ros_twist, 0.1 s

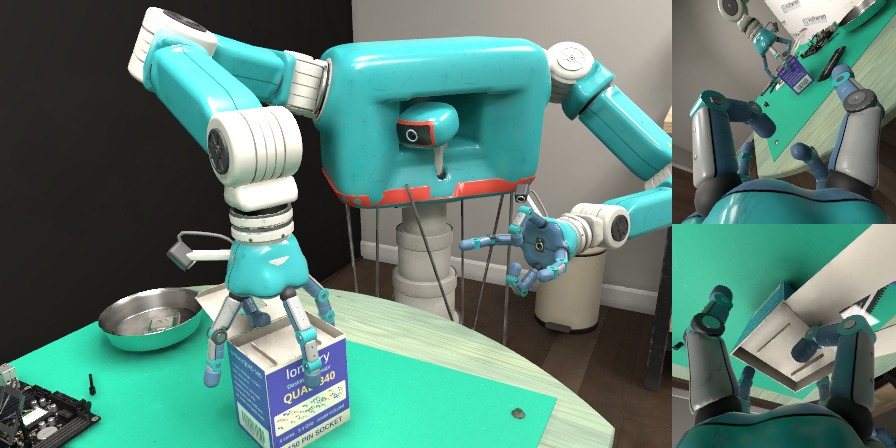R 568 -373 99, 0 0 -100, -46 89 0, 126, tips 0 -72 123, 19 0 91, 0 68 123, -65 0 123. L 446 -51 109, 35 -94 0, -94 -35 1, 122, tips 0 69 123, 20 0 91, 0 -66 124, -20 0 91. Camera 1052 -387 390, -93 17 -31, 19 98 -5

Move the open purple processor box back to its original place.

right_twist: {linear: {x: -0.001, y: 0.002, z: 0.023}, angular: {x: 0.00, y: 0.00, z: 0.00}}
right_gripper: {position: 0.125}
right_thumb: {thumb_x: 0.000, thumb_y: 0.000, thumb_z: 0.000}
right_index: {index_x: 0.000, index_y: 0.000, index_z: 0.000}
right_middle: {middle_x: 0.000, middle_y: 0.000, middle_z: 0.000}
right_ring: {ring_x: 0.000, ring_y: 0.000, ring_z: 0.000}
left_twist: {linear: {x: 0.000, y: 0.000, z: 0.000}, angular: {x: 0.00, y: 0.00, z: 0.00}}
left_gripper: {position: 0.122}
left_thumb: {thumb_x: 0.000, thumb_y: 0.000, thumb_z: 0.000}
left_index: {index_x: 0.000, index_y: 0.000, index_z: 0.000}
left_middle: {middle_x: 0.000, middle_y: 0.000, middle_z: 0.000}
left_ring: {ring_x: 0.000, ring_y: 0.000, ring_z: 0.000}
